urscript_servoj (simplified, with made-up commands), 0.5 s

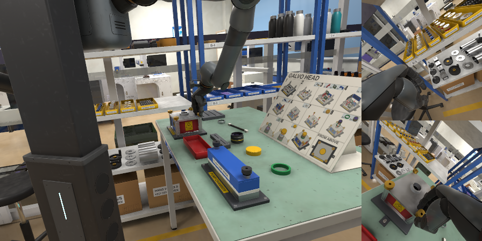R joints 38 83 -93 103 -35 -1 103, 431 -272 109, 0 -1 -100, 78 63 -1, 19, tips 17 28 123, 25 63 125, 6 65 124, -13 41 58. L joints -39 49 -24 120 -19 -59 96, 300 374 89, 0 -1 -100, -71 -70 1, 12, tips 16 -32 123, 25 -61 124, 6 -61 125, -13 -40 67. Torso joints 861. Base. Camera -589 -522 377, 91 31 -28, 30 -95 -8
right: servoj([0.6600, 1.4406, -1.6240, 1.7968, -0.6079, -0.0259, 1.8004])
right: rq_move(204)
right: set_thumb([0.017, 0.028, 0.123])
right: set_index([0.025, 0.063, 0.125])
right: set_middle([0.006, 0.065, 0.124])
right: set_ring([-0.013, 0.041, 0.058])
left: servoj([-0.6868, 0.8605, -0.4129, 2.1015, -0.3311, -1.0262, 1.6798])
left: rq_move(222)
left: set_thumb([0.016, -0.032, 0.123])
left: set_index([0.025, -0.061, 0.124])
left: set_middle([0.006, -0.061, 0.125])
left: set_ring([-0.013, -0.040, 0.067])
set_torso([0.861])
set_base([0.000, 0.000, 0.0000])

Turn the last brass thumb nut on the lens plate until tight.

right: servoj([0.7191, 1.2870, -1.7347, 2.0699, 0.0127, -1.0816, 2.1729])
right: rq_move(248)
right: set_thumb([0.018, 0.036, 0.122])
right: set_index([0.025, 0.059, 0.124])
right: set_middle([0.006, 0.062, 0.123])
right: set_ring([-0.013, 0.043, 0.057])
left: servoj([-0.6852, 0.8611, -0.4130, 2.1022, -0.3290, -1.0280, 1.6786])
left: set_middle([0.006, -0.061, 0.124])
set_base([0.000, 0.000, -0.0002])
